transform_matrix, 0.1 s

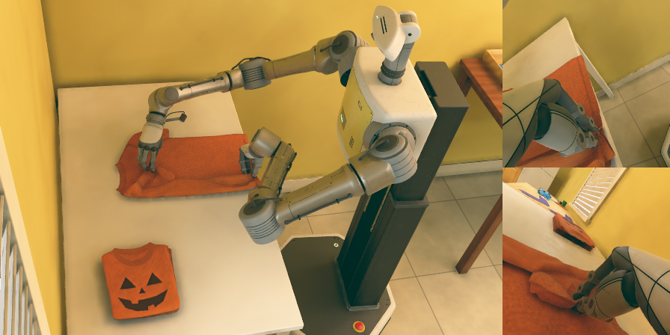R 712 -164 809, 12 36 -93, 30 87 38, 0, tips 18 46 135, 27 56 136, 3 51 135, -11 50 131. L 363 -130 809, -4 17 -98, -24 95 18, 0, tips 17 -42 135, 26 -55 136, 7 -55 136, -12 -51 131. Base. Camera 754 1275 2365, -18 -66 -72, -98 14 12
right matrix: -0.946 0.303 0.117 0.712 0.325 0.875 0.360 -0.164 0.007 0.378 -0.926 0.809; gripper: 0.000; thumb: 0.018 0.046 0.135; index: 0.027 0.056 0.136; middle: 0.003 0.051 0.135; ring: -0.011 0.050 0.131
left matrix: -0.969 -0.244 -0.043 0.363 -0.248 0.953 0.172 -0.130 -0.001 0.178 -0.984 0.809; gripper: 0.000; thumb: 0.017 -0.042 0.135; index: 0.026 -0.055 0.136; middle: 0.007 -0.055 0.136; ring: -0.012 -0.051 0.131
base: 0.000 0.000 0.000

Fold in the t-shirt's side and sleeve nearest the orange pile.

right thumb: 0.023 0.083 0.115; index: 0.019 0.031 0.124; middle: 0.006 0.041 0.129; ring: -0.011 0.051 0.132
left matrix: -0.982 -0.182 -0.044 0.356 -0.188 0.956 0.226 -0.129 0.001 0.230 -0.973 0.809; thumb: 0.023 -0.083 0.114; index: 0.018 -0.032 0.125; middle: 0.006 -0.043 0.129
